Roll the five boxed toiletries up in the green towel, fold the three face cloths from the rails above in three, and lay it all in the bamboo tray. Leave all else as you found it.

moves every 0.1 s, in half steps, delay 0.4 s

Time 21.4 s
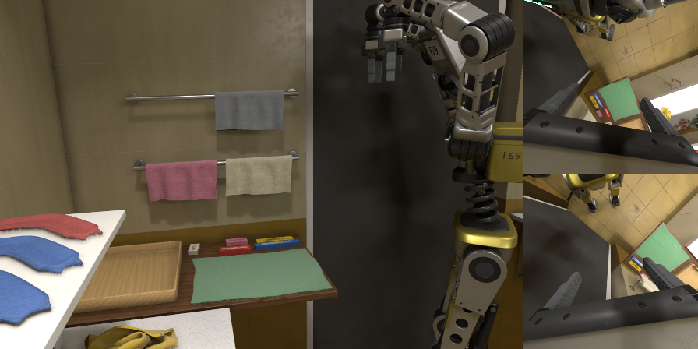C513 R596498577500600500455500411110e658472602 L592498518500600500455500411110e621478462

hold
B500500503
B500500510
B500500520
L500500498 B500500530
R500500498 B500500540
B500500549
B500500557
L500500498 B500500564
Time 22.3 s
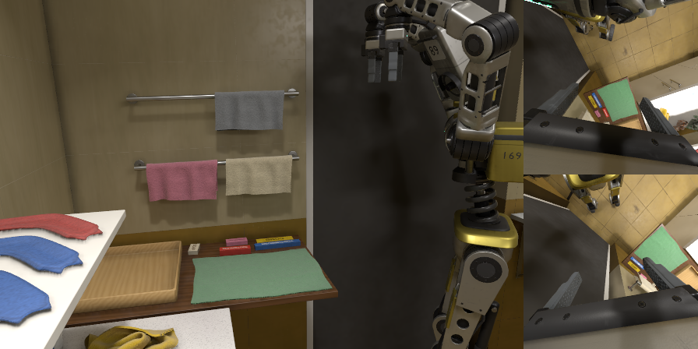C513 R595498575500600500457500410110e656472601 L593498516500600500458500409110e623478460

B500500570
R501500498 B500500574
B500500578
B500500580
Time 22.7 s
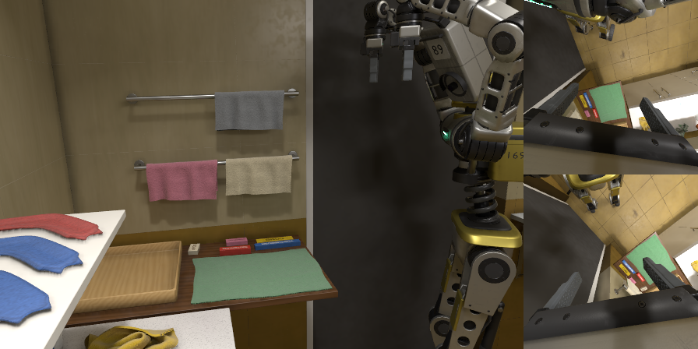C513 R591498564500600500470500404110e648472598 L597498505500600500471500404110e635478454

B500500581
B500500581
B500500580
B500500577
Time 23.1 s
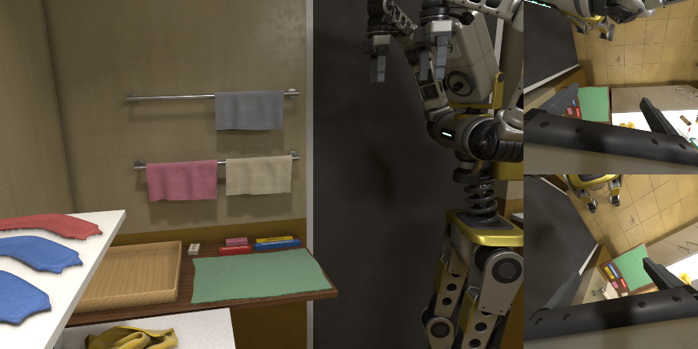C513 R589498545500600500492500400110e637472591 L607499489500600500492500400110e656478448

B500500572
B500500567
B500500561
B500500553
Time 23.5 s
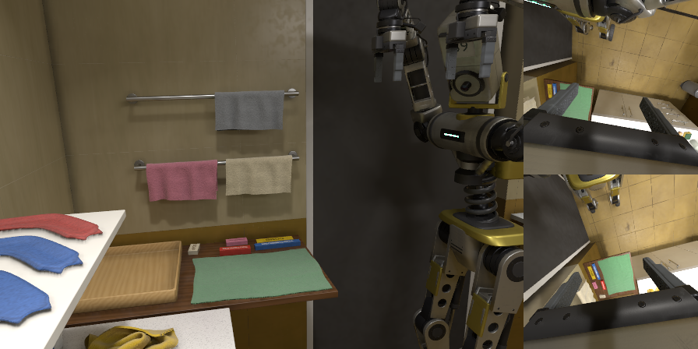C513 R591498522500600500519500402110e624472578 L624499473500600500519500402110e684478446

B500500544
R498500501 B500500535
L498500501 B500500526
B500500516
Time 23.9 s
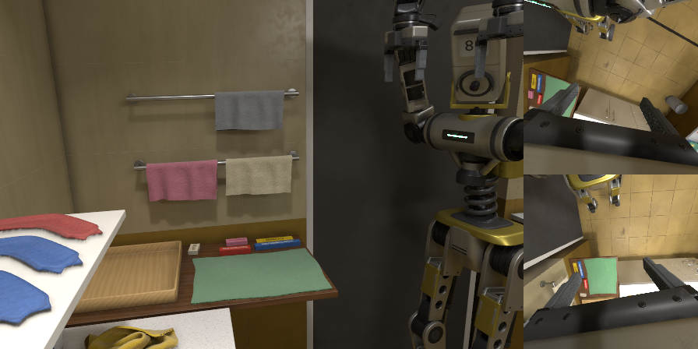C513 R596498508500600500536500407110e619472570 L637498465500600500536500407110e698478449

R498500501 L498500501
hold
hold
hold
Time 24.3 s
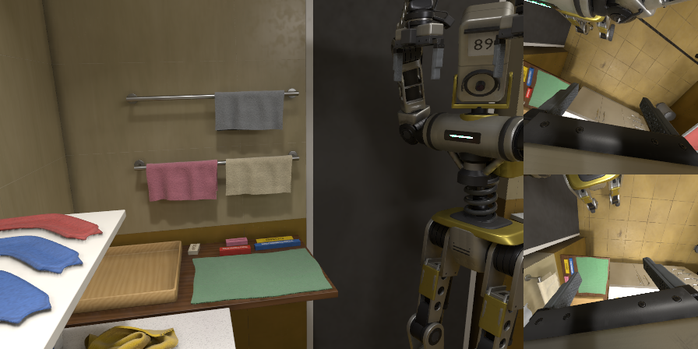C513 R600498500500600500546500411110e617472564 L646498462500600500546500411110e708478452

L500500500
hold
hold
hold
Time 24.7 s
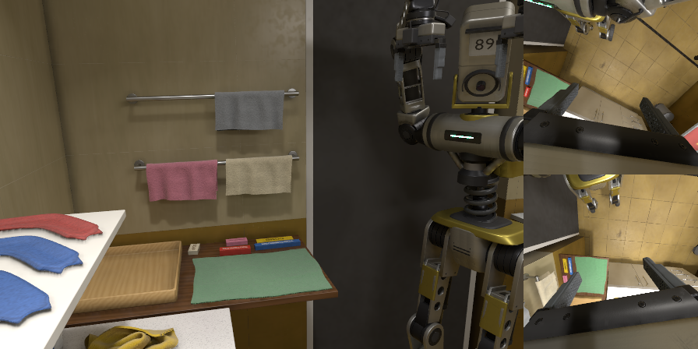C513 R600498499500600500547500412110e616472563 L646499462500600500547500412110e709478453

L497502499501498502500
L493506500505496504500
L488510500511492507500
L482514501518486510500
L473518502524480513500
L467520503530474515500
L460520503537468515500e512520477
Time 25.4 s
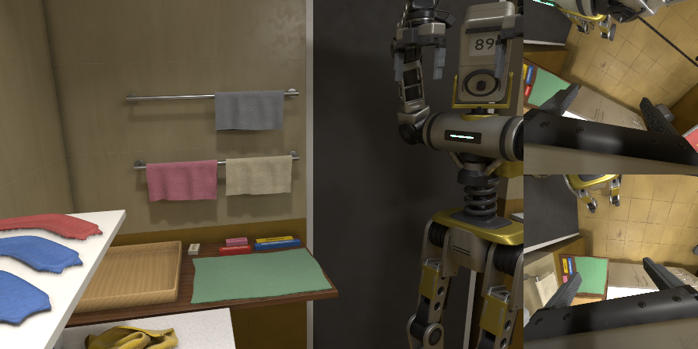C513 R600498499500600500547500412110e616472563 L645499462499600501548502412110e709478452

L454520504545464517500e515524475
L448516503552458518500
L444512500558452515500
L440508496565446512500
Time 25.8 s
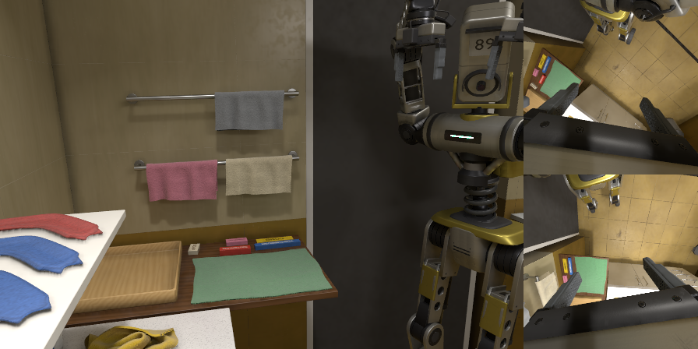C513 R600498499500600500547500412110e616472563 L640503462489598517559521422110e711481448

L436504489575442509500
L434498479584440504500e517550462
L434498467590438498500
L435500453595436492500
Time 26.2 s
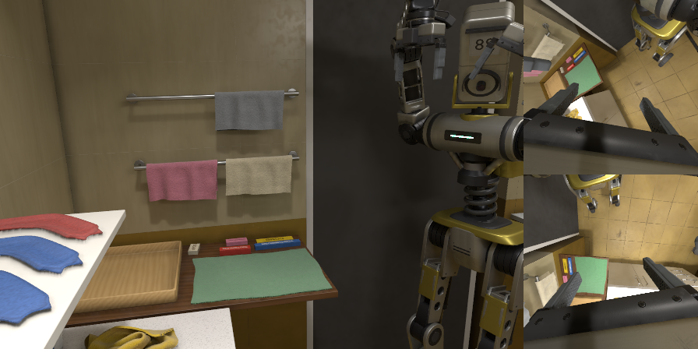C513 R600498499500600500547500412110e616472563 L629506463468584545574551457110e714487441

L436508436604436487500
L438522423608436482500
L443540413611438476500
L449560407614440472500
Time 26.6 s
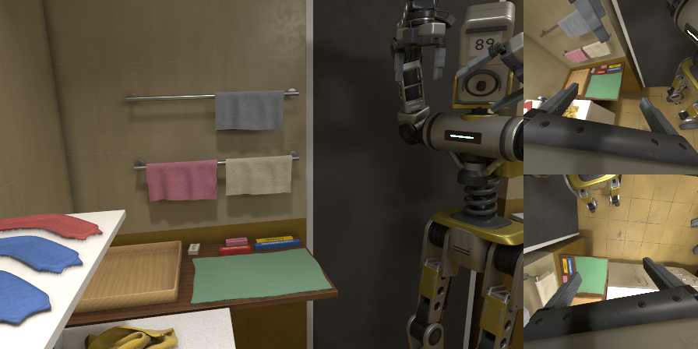C513 R600498499500600500547500412110e616472563 L615507459441548565577558527110e717498433

L456584407614444469500e504578472
L467608413615446466500
L477630425613448463500
L486646445608452462500
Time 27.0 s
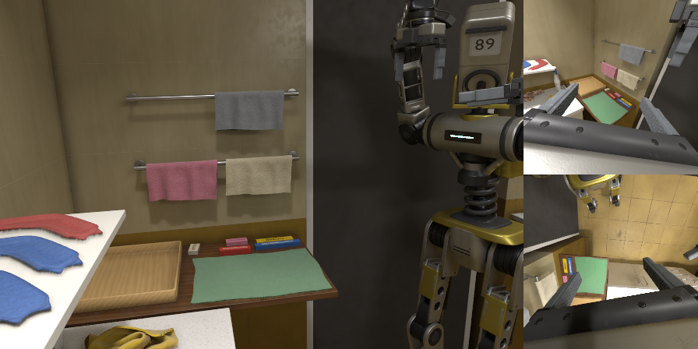C513 R600498499500600500547500412110e616472563 L601513441413507549548490587110e720514425

L497658467602456460500
L507662489597458459500
L517658509589462458500
L525650527579466457500
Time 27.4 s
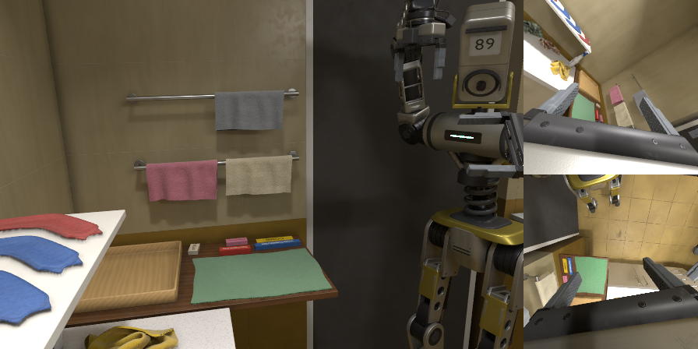C513 R600498499500600500547500412110e616472563 L595533425402502518510424564110e720527421

L532640542570468458500
L537624550561472461500
L537606555553476464500
L536588553543482467500e494530501
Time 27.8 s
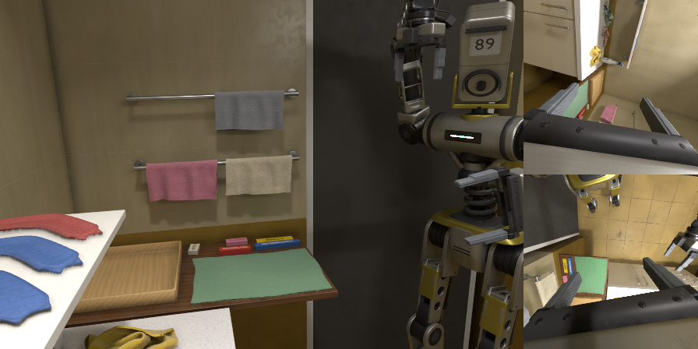C513 R600498499500600500547500412110e616472563 L596571422405531497469406486110e719544419

L531568549535486472500
L527550542526488477500
L522538533520492483500
L514522520513496490500
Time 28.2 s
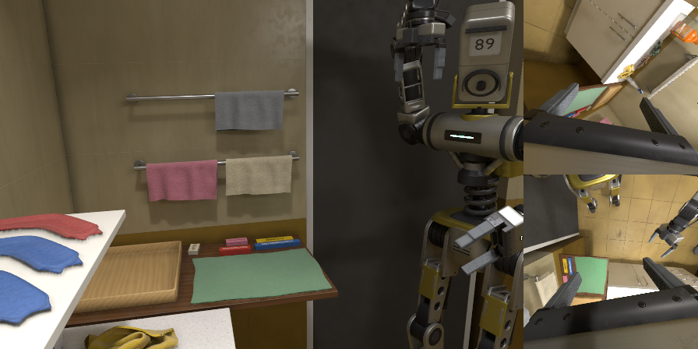C513 R600498499500600500547500412110e616472563 L603594432417555498455429446110e718551420

L507510508
L501502502
L500500500499500498500
hold
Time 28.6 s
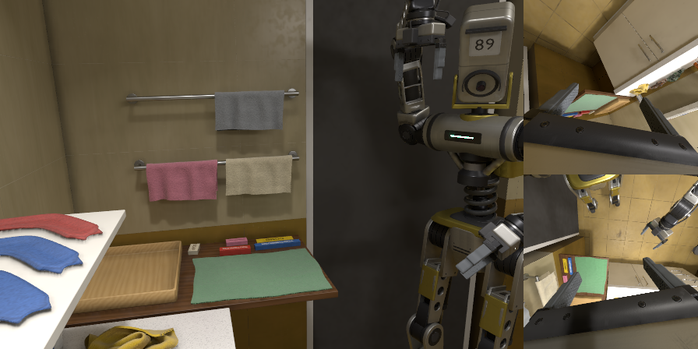C513 R600498499500600500547500412110e616472563 L609606441427568504450451428110e717556420

hold
B504500500
B513500500
B525500500
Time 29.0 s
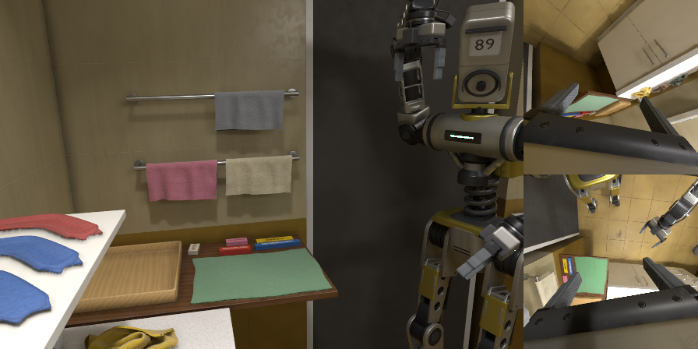C513 R600498499500600500547500412110e616472563 L610607442429570505450454427110e717556420

B537500500
B547500500
B555500500
B560500500
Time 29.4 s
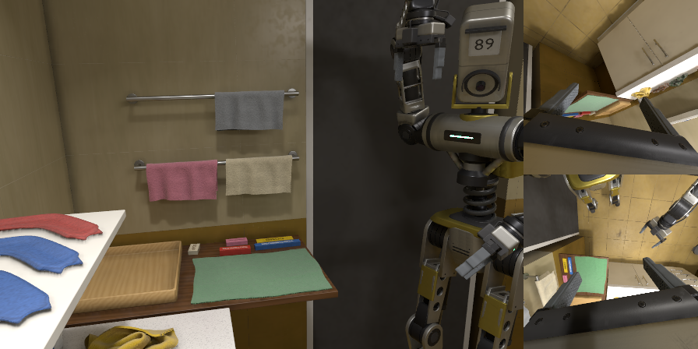C513 R598498498500600500547500412110e612472561 L607607441429570505450454427110e713556418

B564500500
B566500500
B566500500
B563500500
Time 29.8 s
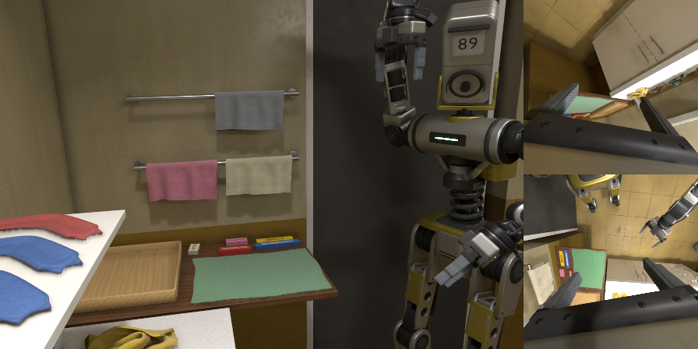C513 R582498489500600500547500412110e598472553 L591607432429570505450454427110e699556410

B558500500
B551500500
B543500500
B532500500
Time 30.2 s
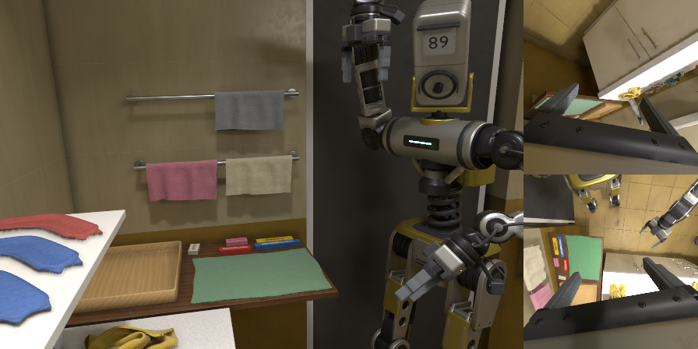C513 R557498476500600500547500412110e573472540 L566607419429570505449454427110e674556397

B521500500
hold
hold
hold
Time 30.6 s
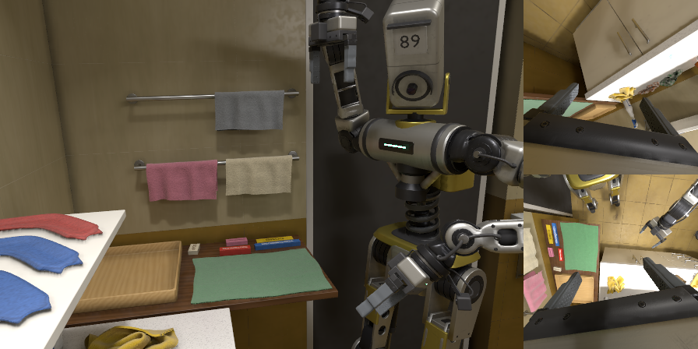C513 R535498464500600500547500412110e550472528 L545607407429570505449454427110e651556385

hold
hold
hold
hold
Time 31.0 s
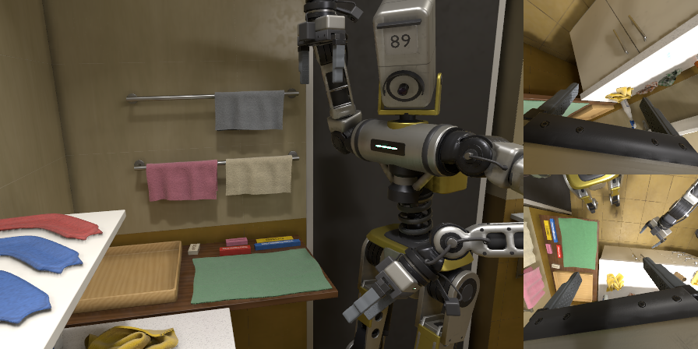C513 R533498463500600500547500412110e548472527 L542607406429570505449454427110e649556384

hold
R499502498
R501506495498500497500
R502512487497502495500
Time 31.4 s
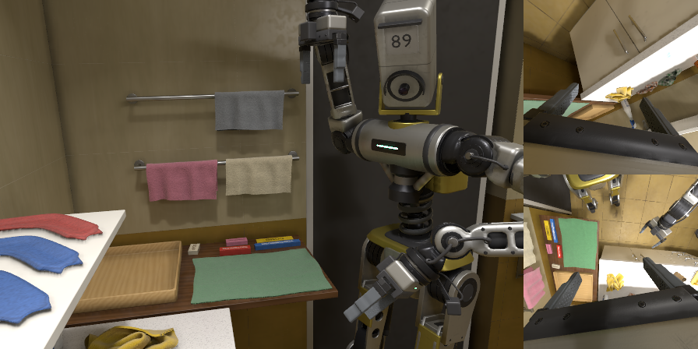C513 R533498463500600500547500412110e548472527 L542607406429570505449454427110e649556384

R503520482497502490500
R505528474495502487500
R508532470494504482500e466514494
R509536464492506479500e458520492
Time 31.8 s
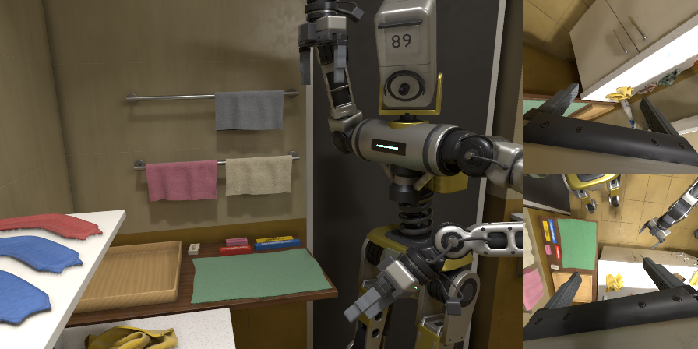C513 R533499462502600499546498411110e548473527 L542607406429570505449454427110e649556384

R513540460490508476500e457522491
R520544455489510469500e455526492
R525544452490512464500e450530490
R531544451491514461500e446536488
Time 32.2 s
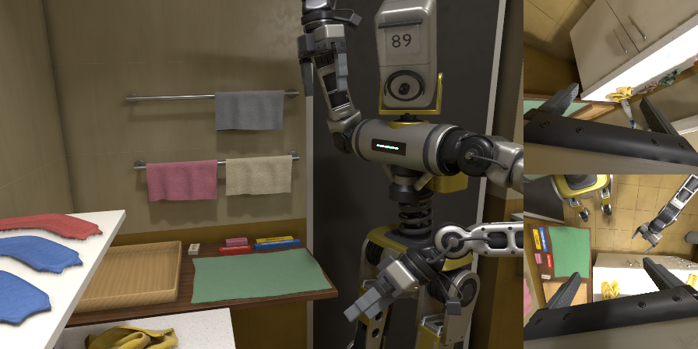C513 R534505456512599495544490411110e544475526 L542607406429570505449454427110e649556384

R536540451492518458500e444542489
R540536450492522451500e443548490
R542528449493524446500e441556491
R543520451497526441500e439564492
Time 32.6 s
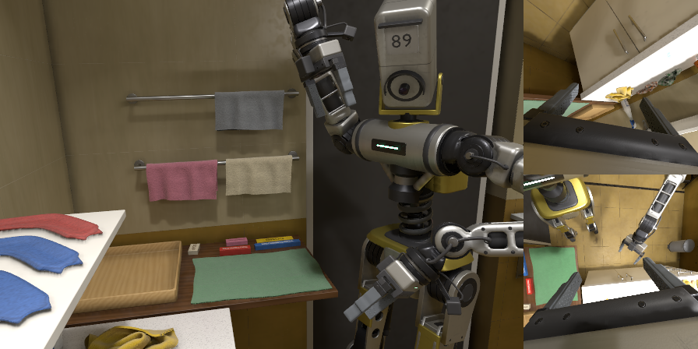C513 R538514447534593486532475409110e534480523 L542607406429570505449454427110e649556384

R540512453501528439500e440570494
R536502455505530434500e441576495
R527492459509532429500e446582499
R516484460512534426500e449590500
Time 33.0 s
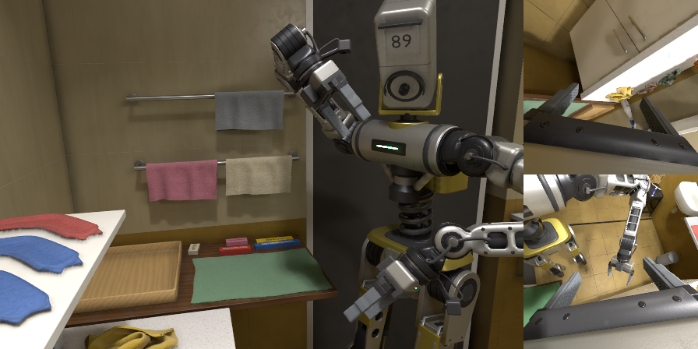C513 R547522436562574474505463407110e522490521 L542607406429570505449454427110e649556384

R501478462516534421500e453596507
R485474467519532419500e459600510
R468474470524530416500e467602515
R451478473527530412500e473608521
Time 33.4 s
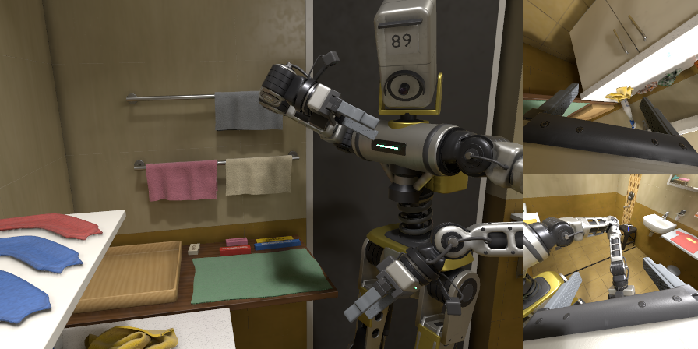C513 R554522426583539460468475409110e510506520 L542607406429570505449454427110e649556384

R436486478528528411500e480610521
R418496484530526410500e489610525
R405508489530524410500e497608530
R397522496530522410500e505608536
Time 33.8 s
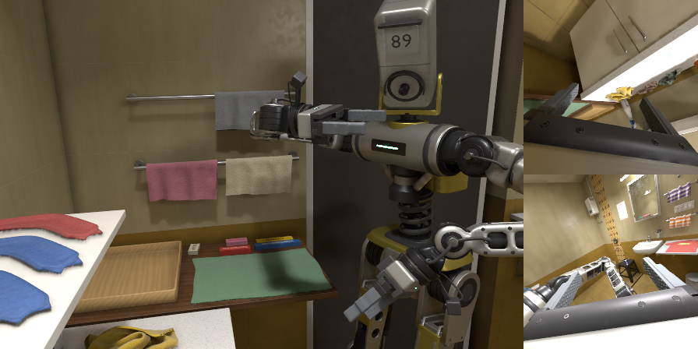C513 R548516419579490440443524421110e500533523 L542607406429570505449454427110e649556384

R390540503531520407500e513604537
R388554511529518408500e520598542
R390570519527518409500e527594545
R393584527527518412500e532588546
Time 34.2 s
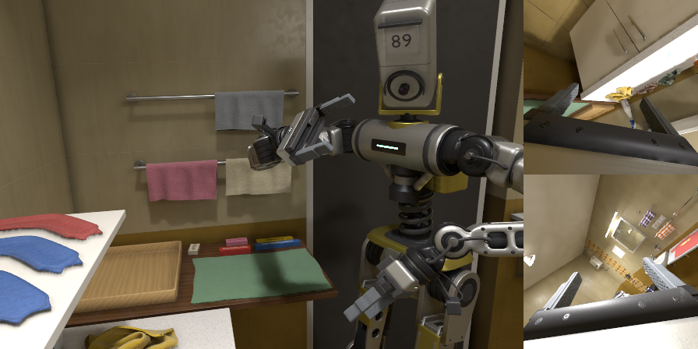C513 R529517416549462422464573442110e499556529 L542607406429570505449454427110e649556384

R401596533523516414500
R410604540521516418500
R420610545520516420500
R433612552519518423500
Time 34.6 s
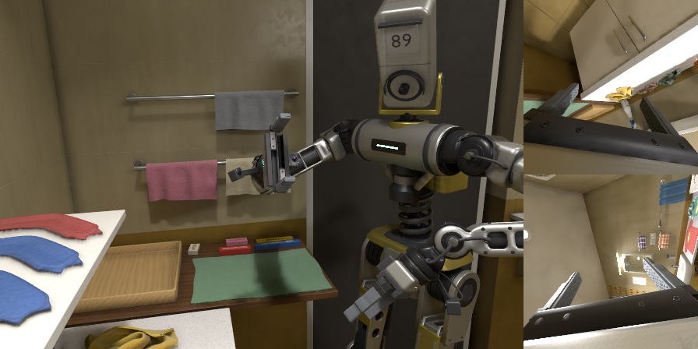C513 R505532420509460409516591461110e504575539 L542607406429570505449454427110e649556384

R445614556518518429500e545552548
R456612559517516434500
R464608561514516438500
R476602561513518443500
